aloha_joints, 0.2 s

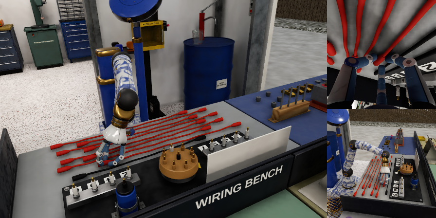R joints 1 13 -12 92 -24 68 -3, 496 -195 17, 5 -45 -89, 100 -1 7, 23, tips 0 -20 146, 13 10 144, -19 11 147. Torso joints 267. Base. Camera 1258 -283 592, -82 36 -45, 42 91 -4
[0.020, 0.225, -0.209, 1.607, -0.426, 1.184, -0.052, 0.16, 0.000, -0.020, 0.146, 0.013, 0.010, 0.144, -0.019, 0.011, 0.147, 0.267, 0.000, 0.000, 0.000]

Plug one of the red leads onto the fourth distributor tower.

[0.020, 0.234, -0.210, 1.617, -0.429, 1.172, -0.047, 0.12, 0.000, -0.016, 0.146, 0.014, 0.008, 0.146, -0.015, 0.008, 0.147, 0.267, 0.000, 0.000, 0.000]
